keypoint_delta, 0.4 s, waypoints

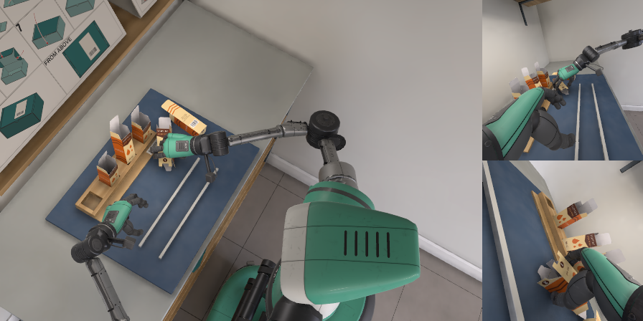R -13 1440 734, -29 90 31, -95 -25 -16, 50, tips 15 15 125, 23 80 126, 6 79 125, -9 40 66, -22 39 59. L -70 1344 477, 51 84 18, -1 21 -98, 60, tips 15 -10 125, 24 -84 126, 6 -84 125, -10 -40 66, -21 -39 59. Base. Camera 2336, 14 88 45, 99 -16 0

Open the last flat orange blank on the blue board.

R499497508496504482509508484t500505500i500498500m500498500r500500497l501500497 L500500500500501496500499504t500500500i500500500m500500500r500499500l501500500 B500500500
